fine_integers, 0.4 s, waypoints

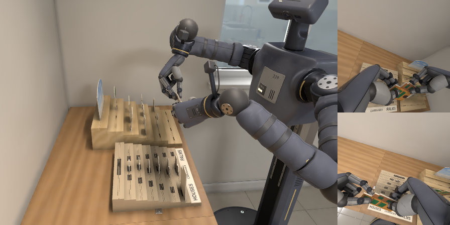R 511 17 1207, -26 43 -86, 88 -26 -39, 0, tips 15 40 125, 24 52 126, 6 55 125, -10 43 56, -22 42 51. L 516 87 1201, -24 -91 -35, -92 9 38, 0, tips 15 -40 124, 24 -53 125, 7 -52 125, -10 -40 59, -21 -40 53. Base. Camera 807 781 1549, -30 -84 -45, -95 31 6
51104,1704,120724,-21494,-14903,-445,0,1502,3968,12479,2398,5189,12622,646,5494,12550,-993,4324,5575,-2177,4169,5131,51586,8709,120117,15036,-12817,5966,0,1541,-3970,12383,2351,-5310,12495,679,-5230,12510,-959,-4011,5865,-2109,-3978,5301,0,0,0

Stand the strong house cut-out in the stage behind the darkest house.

51112,1688,120730,-21498,-14903,-455,858,1479,3391,12496,2397,5706,12630,661,6012,12517,-1005,4353,5551,-2112,4081,5213,51583,8726,120129,15035,-12812,5964,47,1733,-5496,11781,2173,-4536,12188,507,-4379,12109,-959,-4111,5665,-2109,-4078,5101,-8,0,-5
